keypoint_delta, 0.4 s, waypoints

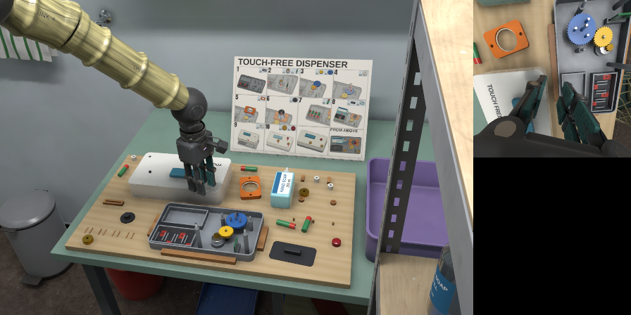R -152 756 925, 0 100 0, -57 0 -82, 30. Base. Camera 866, -5 59 80, 100 8 0

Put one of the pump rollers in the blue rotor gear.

R400499603499499500499499500 B500500500
